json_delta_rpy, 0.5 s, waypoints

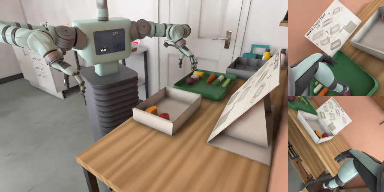R 424 -300 1039, 0 0 -100, 87 50 0, 65, tips 13 0 105, 18 77 106, 4 78 105. L 414 302 996, 0 -1 -100, -96 -27 0, 65, tips 13 -1 104, 18 -78 105, 3 -78 105. Base. Camera 1101 -407 1315, -76 47 -45, 54 84 -4

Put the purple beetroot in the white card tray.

{"right": {"position": {"x": -0.2, "y": 0.0, "z": 0.1}, "thumb": {"thumb_x": 0.0, "thumb_y": -0.1, "thumb_z": 0.0}, "index": {"index_x": 0.0, "index_y": 0.1, "index_z": 0.0}, "middle": {"middle_x": -0.8, "middle_y": 0.5, "middle_z": 0.8}}, "left": {"position": {"x": -22.9, "y": 64.9, "z": -5.5}, "rotation": {"roll": 0.4, "pitch": 0.1, "yaw": -1.0}, "thumb": {"thumb_x": 0.1, "thumb_y": -0.1, "thumb_z": 0.0}, "index": {"index_x": 0.0, "index_y": -0.2, "index_z": 0.0}, "middle": {"middle_x": 0.0, "middle_y": -0.2, "middle_z": 0.0}}, "base": {"forward": 0.1, "left": 0.1, "turn_left": 0.0}}
